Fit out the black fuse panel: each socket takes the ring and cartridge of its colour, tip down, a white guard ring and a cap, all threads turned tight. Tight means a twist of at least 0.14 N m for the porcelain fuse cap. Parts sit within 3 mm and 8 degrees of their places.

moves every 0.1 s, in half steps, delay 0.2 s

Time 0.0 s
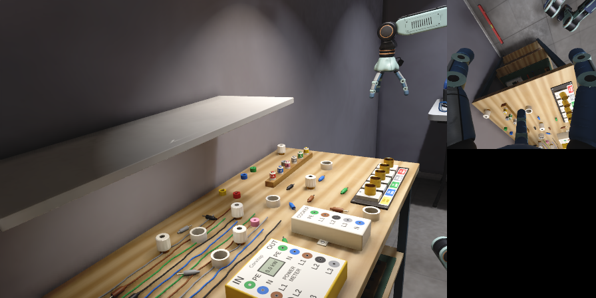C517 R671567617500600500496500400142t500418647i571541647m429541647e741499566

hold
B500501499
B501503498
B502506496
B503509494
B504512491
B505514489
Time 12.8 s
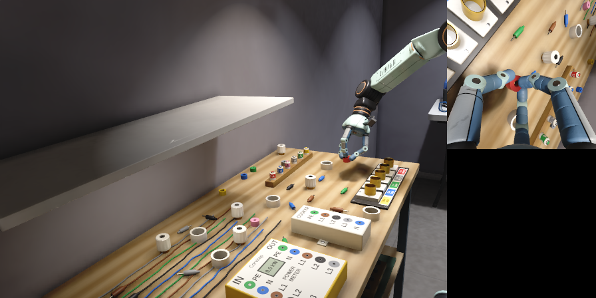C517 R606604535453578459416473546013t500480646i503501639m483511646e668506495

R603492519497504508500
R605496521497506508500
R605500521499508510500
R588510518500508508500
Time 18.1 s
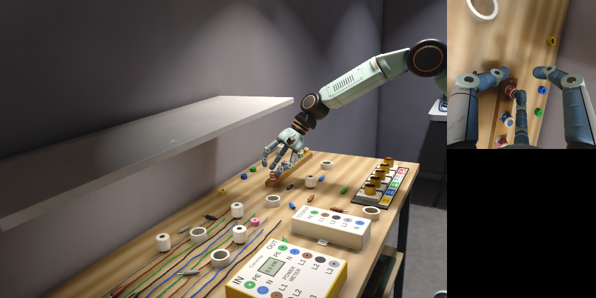C517 R531608528437577492447464577041t500471646i524514646m475514646e639523493

R398518491496520518500
R412520491496516516500
R429524494497512511500
R442528495497508508500
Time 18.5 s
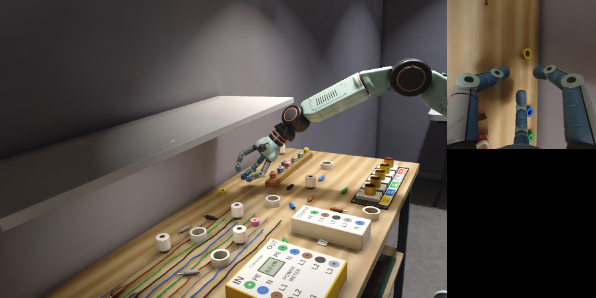C517 R505611525427568501466462586041t500471646i524514646m475514646e625539491

R462524498
R483514500500502503500
hold
R500500500
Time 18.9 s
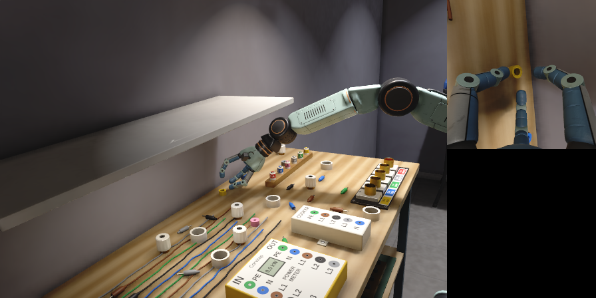C517 R494616524424565503472462588041t500471646i524514646m475514646e619548491

hold
hold
R489510503
R479520504
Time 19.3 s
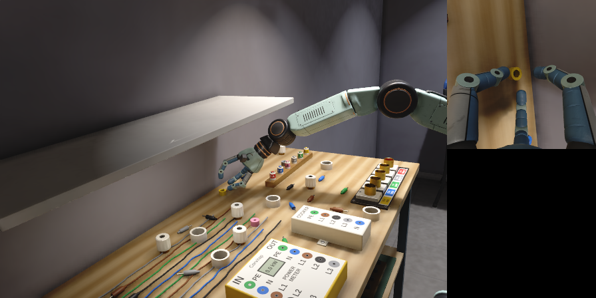C517 R494616524424564504473462588041t500471646i524514646m475514646e619548491

R476524501
R477520500
R484514501
R490508501
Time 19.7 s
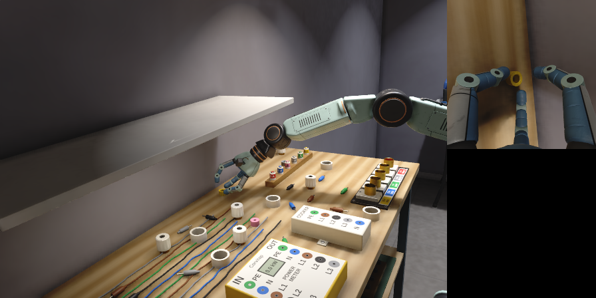C517 R490620525424564504472462588041t500471646i524514646m475514646e616554491

R496504501
hold
R499500501
hold
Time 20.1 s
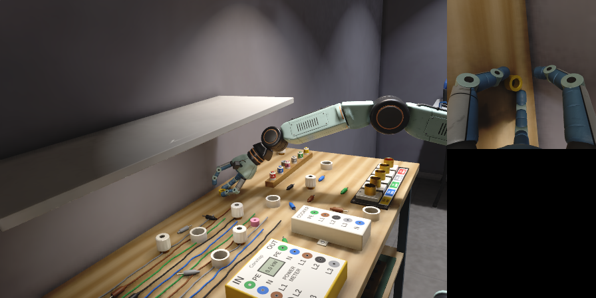C517 R488622525424564504473462588041t500471646i524514646m475514646e615559491

hold
Rt500506500i495497500m505498500
Rt500512500i490494500m510495500
Rt500506500i495497500m505497500
Rt500504499i494497498m506497498
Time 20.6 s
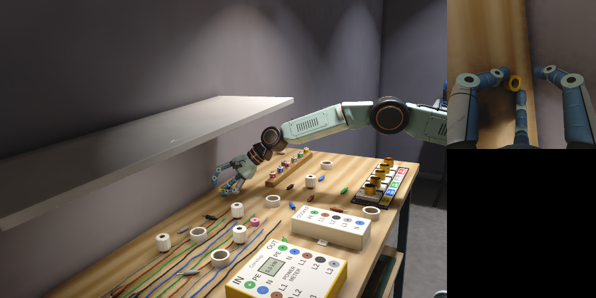C517 R488622525423564504473462588039t500473646i524514646m476514646e615560491

Rt500507496i491495495m510493494
Rt500512494i486492492m515490492
R503496500501500499500m513490493
R516476504501498496500t500512495m512488493
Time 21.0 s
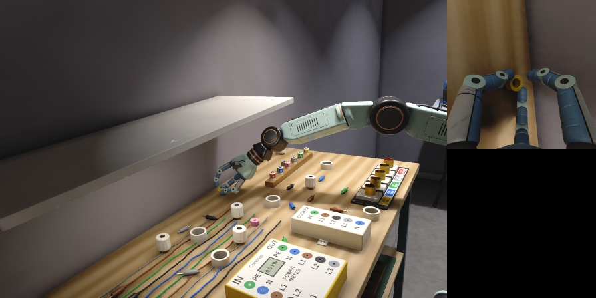C517 R488622525423564504473462588021t500480646i512507643m483512645e615560491

R534454512501494493500i497499499m509486494
R568456520503488489500m508485494
R595470522502484484500i500500501
R607478518499482484500
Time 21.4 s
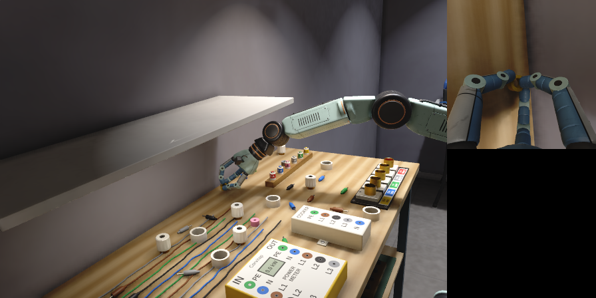C517 R493615527426567502468462587013t500481646i503502639m486514645e619549493

R609482511500482486500m508484494
R610484501499482487500
R612484494497482489500
R609482488497482491500
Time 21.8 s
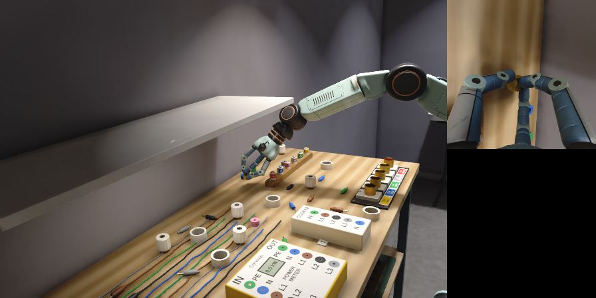C517 R514611530432573495456465582013t500481646i504502639m485513645e629535495

R609482482497484494500m509484493
R610482475496484496500
R608482470494484497500
R605482464494484500500
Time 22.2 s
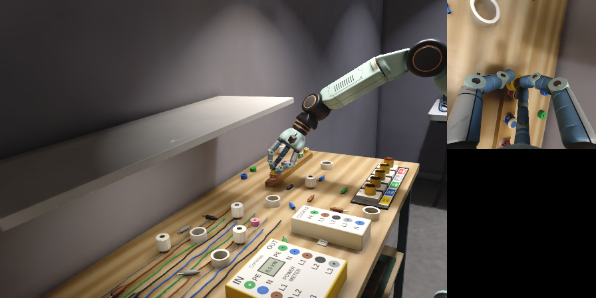C517 R541607526438577485443469576013t500480646i504502639m484512646e646517492

R604482460496486501500
R604482454497486503500
R602484450496486504500t501512495m509483493
R599486447494488506500
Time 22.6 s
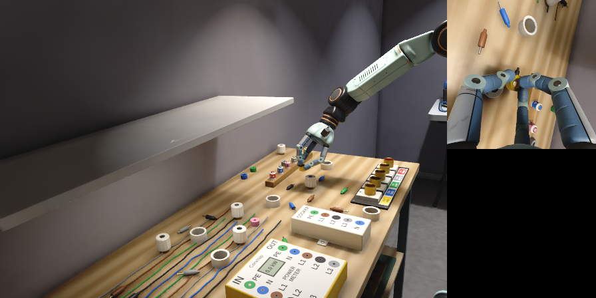C517 R564602518439575476436470571013t500480646i504502639m484512646e661506486

R595488443496488507500
R594490438499490510500
R591496436499490510500
R581508437497492511500
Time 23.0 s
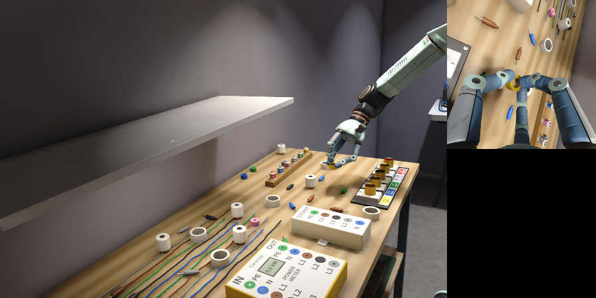C517 R585599505436571469432468566014t500480646i504502639m483511646e674498476

R567522445499494510500
R547536462500496508500
R528542478
R511528492
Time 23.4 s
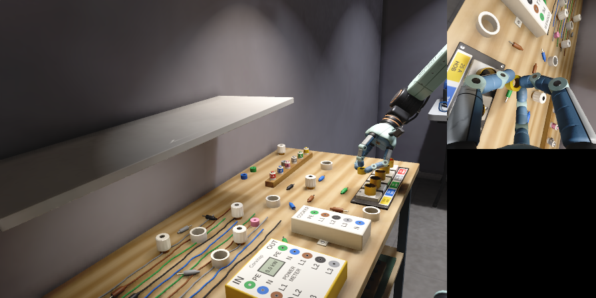C517 R601601493432565466432462563014t500480646i504502639m482511646e681495470

hold
R501502499
hold
hold
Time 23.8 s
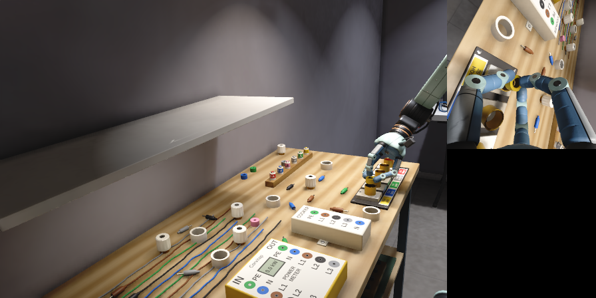C517 R604606491431564466432461563014t500480646i504502639m482511646e679496472

R500504500
R501510501
R503512500
R503510500
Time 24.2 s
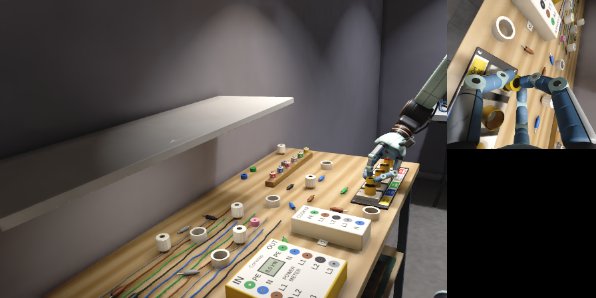C517 R604607491432564466432462563014t500480646i504502639m482511646e679496472

R500510500
R499512501
R500510500
hold
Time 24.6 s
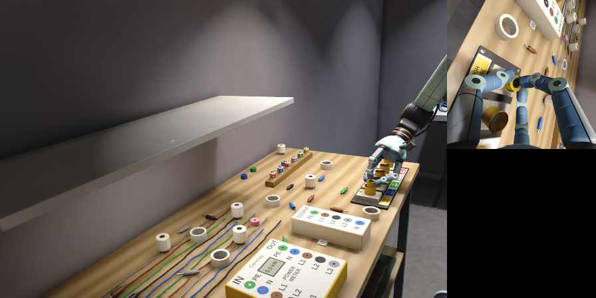C517 R604609491432564466432462563014t500480646i504502639m482511646e677497474

hold
Rt501509496m510489494
Rt500504499m503495498
Rt500499500i501500500m499500500
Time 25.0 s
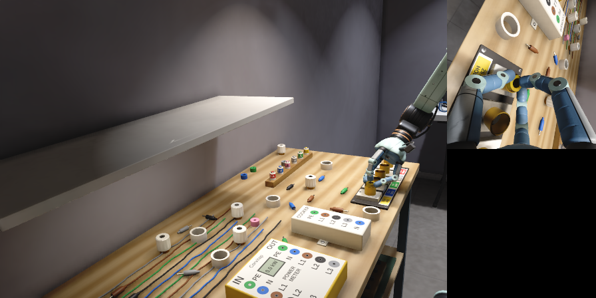C517 R604610491432564466432462563014t500480646i504502639m482511646e677497474

Rt500497500i503502500m497501500
Rt500495500i505503501m496502500
Rt500492500i513508504m492503500
Rt500494500i515508506m492503500
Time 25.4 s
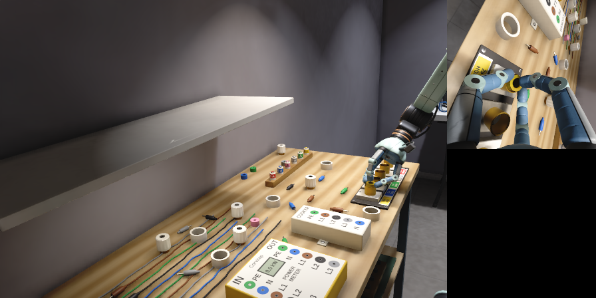C517 R604610491432564466432462563018t500477647i505503639m481513646e677497474

Rt500497500i513508505m494502500
R499498501i509505503m499500500
R486484511500500497500i505503502m501499500
R467466524499500493500
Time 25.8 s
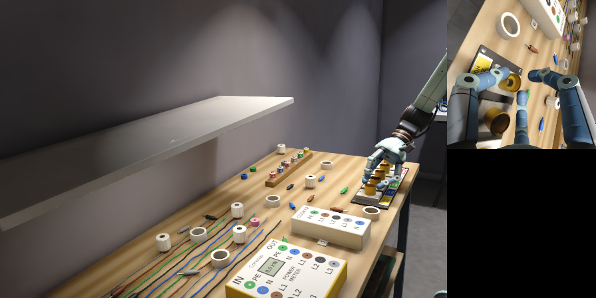C517 R604610491432564466432462563039t500471647i520512645m474515646e677497474

R442470541497502489500i502501501
R423486556499504484500
R413498563499508484500
R412500564500510483500
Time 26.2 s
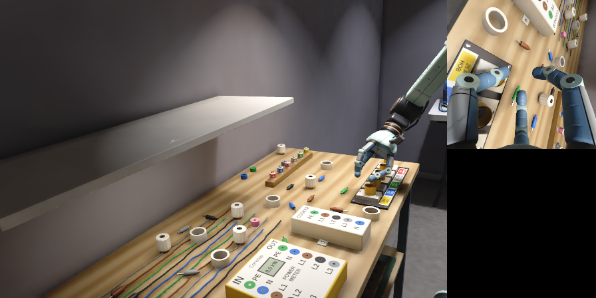C517 R597605496435567465431466563041t500471647i524514647m475514646e676497475

R415502562502514484500
R415502562503516489500
R415502562504518490500
R415504562506522492500
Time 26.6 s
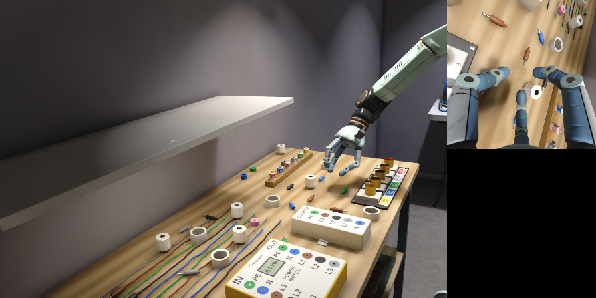C517 R576606512442576470432475569041t500471647i524514647m475514646e662505485

R415504562507524493500
R413504563506524494500
R413504563506526497500
R415504562506528500500
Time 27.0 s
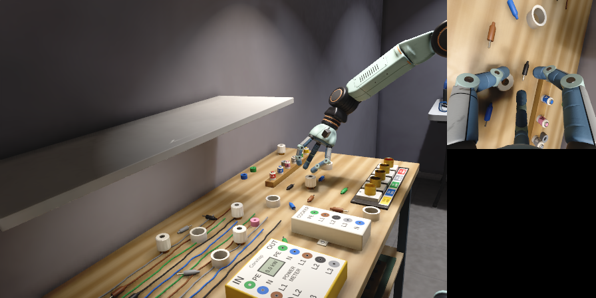C517 R558607526444581482442477578041t500471647i524514647m475514646e651513492

R416504560506528503500
R418506562507528504500
R415510562507528507500
R415512559506528509500
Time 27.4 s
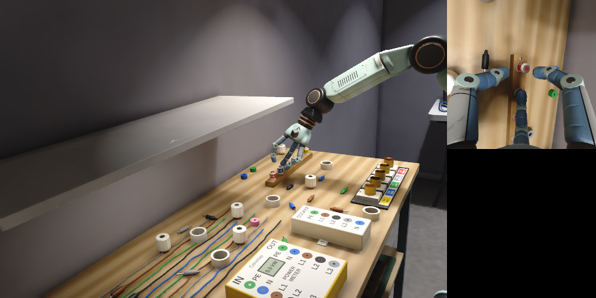C517 R539608540443582496458474587041t500471647i524514647m475514646e640525497

R423516550504524510500
R433520541504520510500
R446526528503514509500
R456530518503508506500
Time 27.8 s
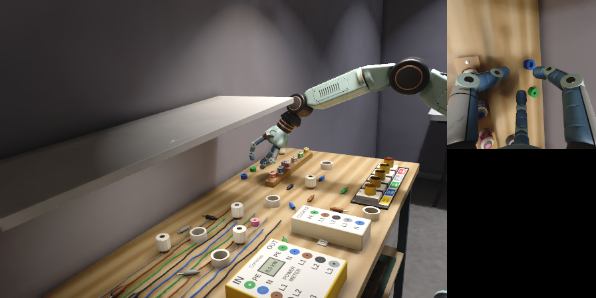C517 R521610552439579510476470592041t500471647i524514647m475514646e629539501

R476522510
hold
R500500500
hold
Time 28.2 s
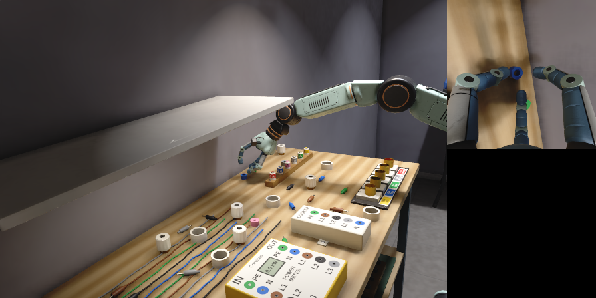C517 R514615556438577514482468593041t500471647i524514647m475514646e625547502

R499502501
R491510503500502500500
R484520504
R479526504
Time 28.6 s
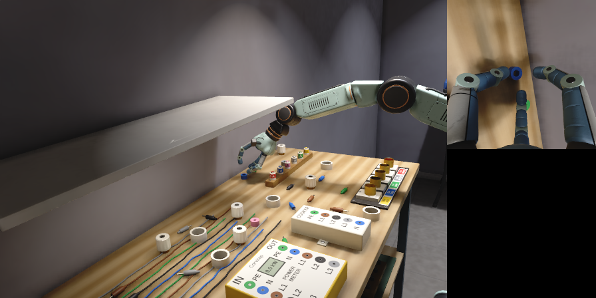C517 R514615556437577514482468593041t500471647i524514647m475514646e625549502

R482526504
R486518503
R490510501
R496504501
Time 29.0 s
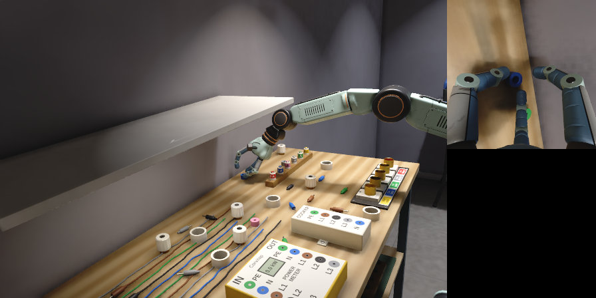C517 R510620557438577515482468593041t500471647i524514647m475514646e622556503

hold
hold
hold
Rt500511500i490494500m509495500
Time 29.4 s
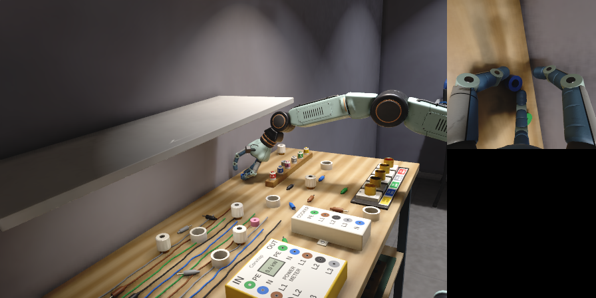C517 R509621557437577515482468593041t500471647i524514647m475514646e621558503

Rt500512500m510494500
Rt500503500i498499499m502499500
Rt500504498i494497497m506496497
Rt500509495i490494494m512492493
Rt500513494i485491492m516490492
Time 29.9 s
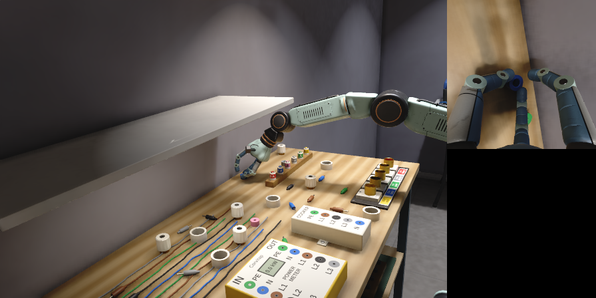C517 R509621557437577515482468593028t500478647i517510646m480512647e621558503

R504488499m513490493
R511462494500496497500t500512495i494496497m511487494
R527446487499490493500t500512495m508485494
R550450479500482486500
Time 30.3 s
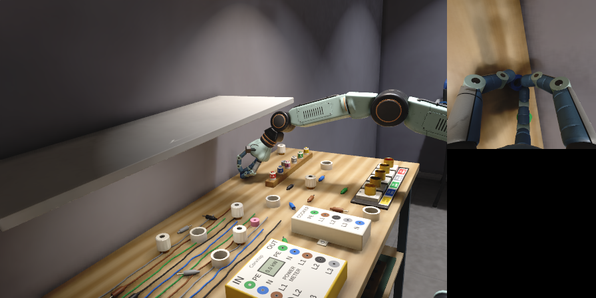C517 R509620557438577515482468593013t500480646i504502639m487514645e622555503

R568464469500474483500m506484494
R579474458500470483500
R585482455497470483500
R589488454496468484500t500513494m506483494
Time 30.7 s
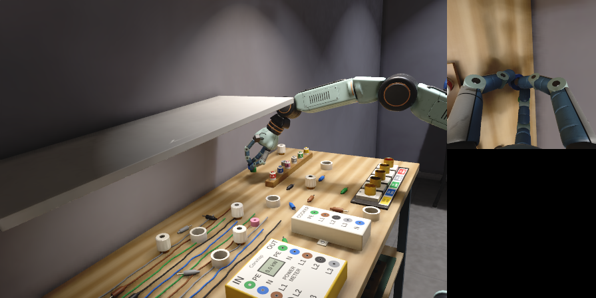C517 R519611552443582507468469590011t500480646i503501639m487513645e627543502

R592492454497466486500
R594492453497466489500
R595492454496466493500
R594494453494466494500
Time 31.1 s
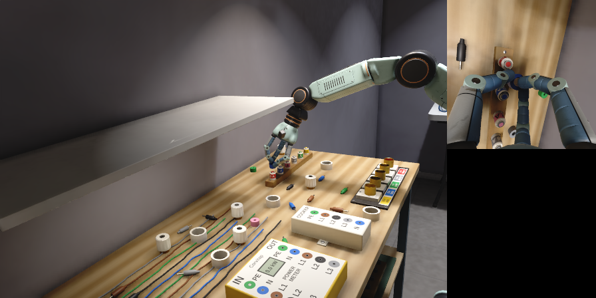C517 R541607540452587492442475578012t500480646i502501639m486512645e640524497

R595494454494468494500
R594492453494468497500t501513494m506483493
R597492453493468501500
R595494454493470501500
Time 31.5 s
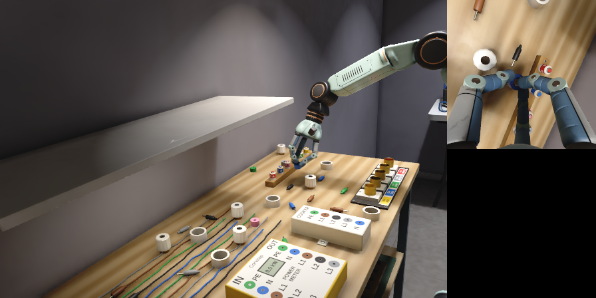C517 R561606530458588479425479563012t500480646i502501639m485512646e651513493

R597494453493472504500
R597494453491474506500
R597492453491476508500
R595494454493478510500
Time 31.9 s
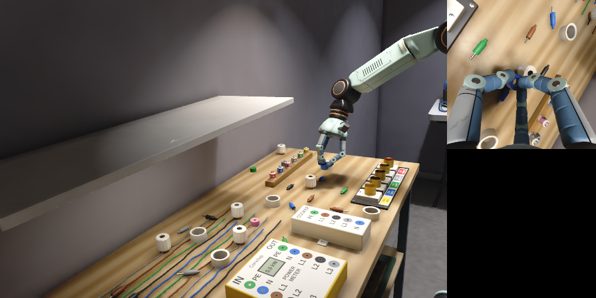C517 R582604519461585466414479547013t500480646i502501639m482510646e663505487

R594496455494482511500
R594500455493486513500
R579510461494488511500
R554524472497492508500t501512494m511485492
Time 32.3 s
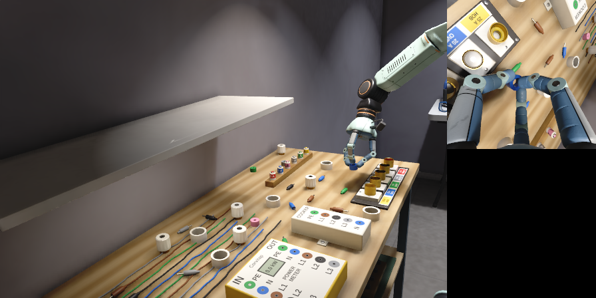C517 R602602508459580457410473535013t500480646i502501639m481510646e673499480

R531528483499496504500
R513516493499498501500
hold
hold
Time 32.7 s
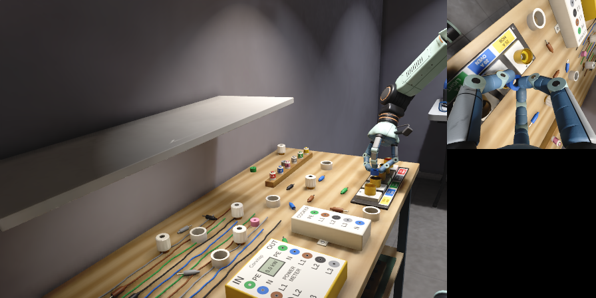C517 R613606503456577453411468532013t500480646i502501639m481510646e675498479

hold
R500504503
R501510504
R500512506
R500512503
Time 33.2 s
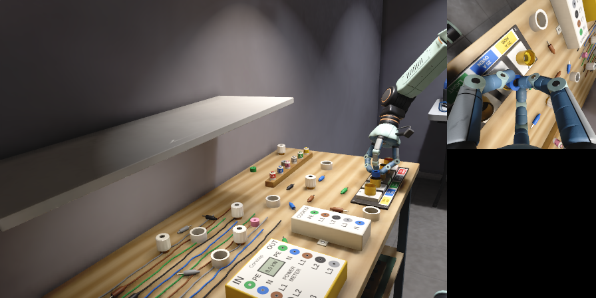C517 R613607503456576453411468531013t500480646i502501639m481510646e674499480

R500510500
R500510500
R500510500
hold
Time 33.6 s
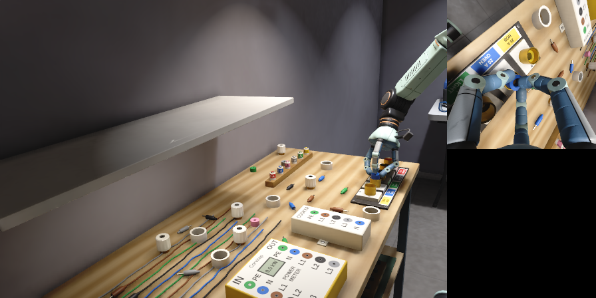C517 R613609504456576453411468531013t500480646i502501639m481510646e673500481

hold
Rt501510496m512489493
Rt500505498m505494497
Rt500499500m499500500
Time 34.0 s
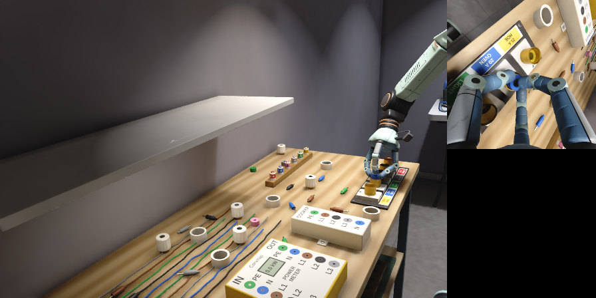C517 R613610504456576453411468532013t500481645i502501639m482511646e673500482

Rt500497500i502501500m497500500
Rt500495501i504503501m496501500
R500502500t500491501i514508504m494502500
Rt500489502i516510506
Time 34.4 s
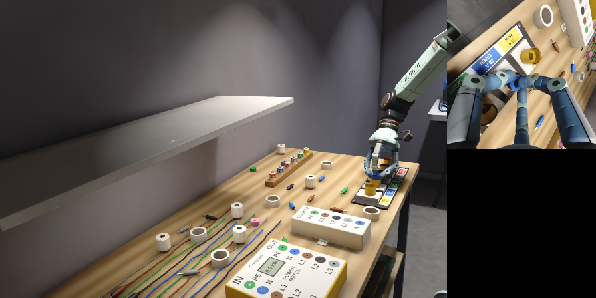C517 R613610504456576453411468532016t500480645i503501639m479513647e673500482

Rt500487502i515509506m498501500
Rt500495501i510506504
R491486511500504497500t500501500i506503502
R481466527500508492500i504502501
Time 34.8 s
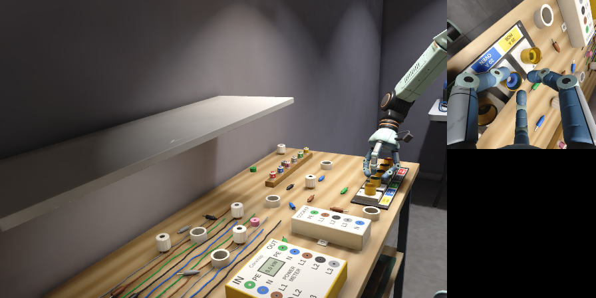C517 R613611504456576453411468532037t500470646i518510644m475515647e673500482

R464466546500512483500t500503500
R451482565502518479500
R443494573502524479500
R443498576503528477500
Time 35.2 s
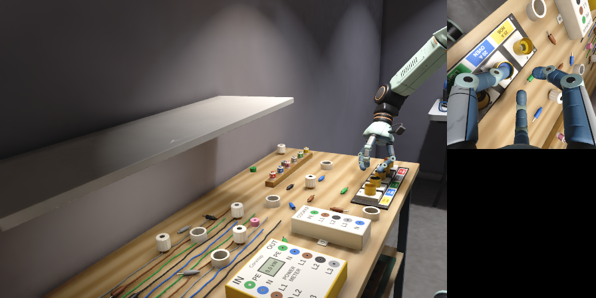C517 R608605511460580456411476538041t500471646i524514646m475514646e671501484

R446500573504528479500
R447500569506528483500
R447500569507532484500
R449500568506532486500
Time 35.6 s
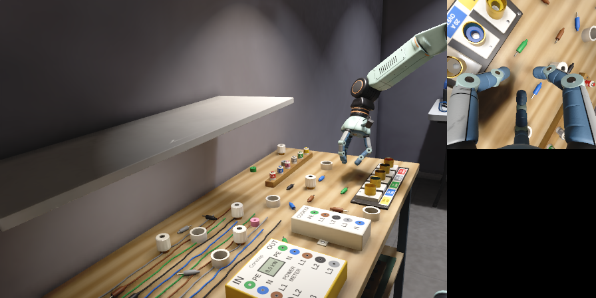C517 R596605528466587465417490555041t500472646i524514646m475514646e663507492

R450500566507532487500
R451502565509532489500
R453502563509532492500
R453502563507534493500
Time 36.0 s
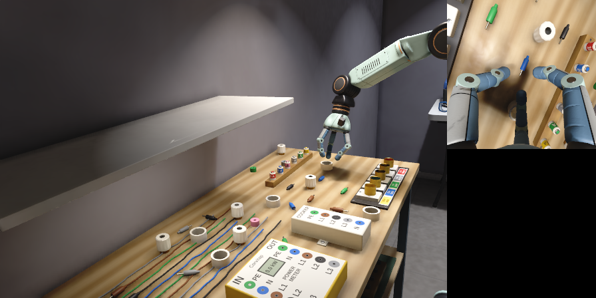C517 R586605541469592475429495570041t500472646i524514646m475514646e658512496

R451500562509534494500
R454500559510534496500
R456502561509534497500
R456504561508534500500
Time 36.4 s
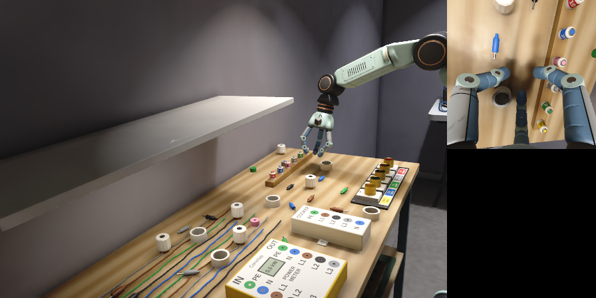C517 R576606555471595487448495585041t500472646i524514646m475514646e651519502

R453506560510534501500
R453508558510532501500
R456514555510532504500
R459522552508530506500
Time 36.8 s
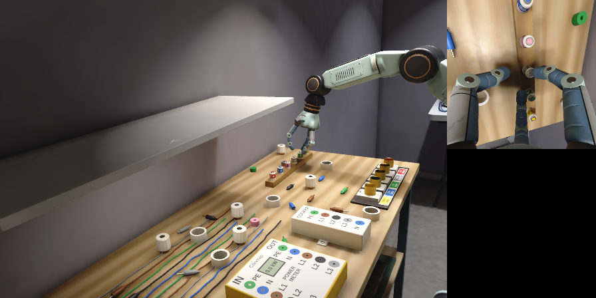C517 R565607571471596503474489596041t500472646i524514646m475514646e642532509

R464528541507524504500
R470536527506516503500
R482528515503508503500
hold
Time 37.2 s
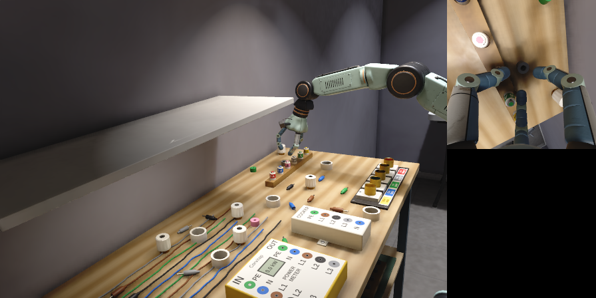C517 R556612581470594514494484599041t500472646i524514646m475514646e636543513

hold
hold
R493514501
R487526504
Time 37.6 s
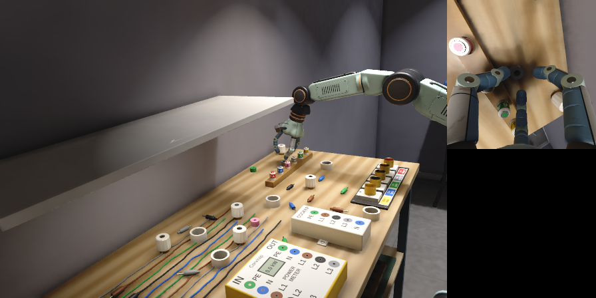C517 R555614583469594515497483599041t500472646i524514646m475514646e636544513

R487532507
R491528506
R494520503
R496512501
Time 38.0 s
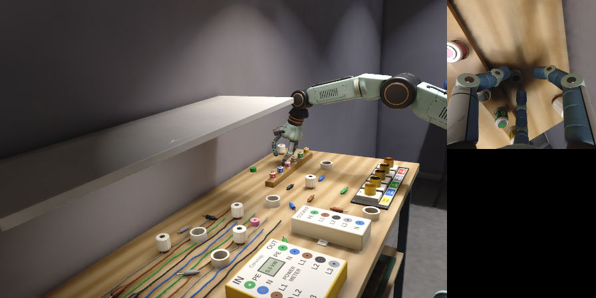C517 R553619583469594515496483599041t500472646i524514646m475514646e634548514

hold
hold
R500500500
hold
